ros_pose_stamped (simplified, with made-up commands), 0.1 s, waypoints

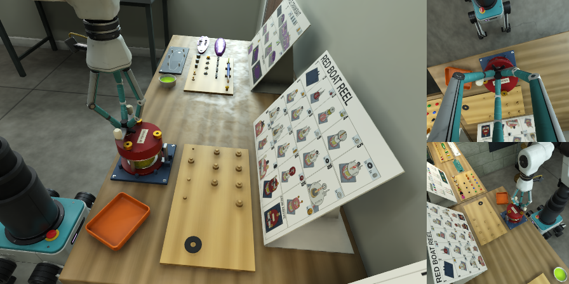R 437 -6 138, 0 0 -100, 68 73 1, 15, tips 0 -14 199, 12 8 199, -11 7 199. Base. Camera 662 -470 530, -2 73 -68, 99 8 6
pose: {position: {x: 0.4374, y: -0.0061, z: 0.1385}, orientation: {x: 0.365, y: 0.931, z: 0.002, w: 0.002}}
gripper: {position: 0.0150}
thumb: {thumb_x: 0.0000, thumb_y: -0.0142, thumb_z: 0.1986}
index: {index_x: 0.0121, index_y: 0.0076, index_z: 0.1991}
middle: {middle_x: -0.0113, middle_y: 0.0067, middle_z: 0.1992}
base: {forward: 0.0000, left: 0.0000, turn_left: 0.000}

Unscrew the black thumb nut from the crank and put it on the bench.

pose: {position: {x: 0.4369, y: -0.0064, z: 0.1389}, orientation: {x: 0.038, y: 0.999, z: 0.003, w: 0.000}}
gripper: {position: 0.0009}
thumb: {thumb_x: 0.0000, thumb_y: -0.0077, thumb_z: 0.1967}
index: {index_x: 0.0044, index_y: 0.0002, index_z: 0.1959}
middle: {middle_x: -0.0002, middle_y: 0.0018, middle_z: 0.1953}
base: {forward: 0.0000, left: 0.0004, turn_left: 0.000}
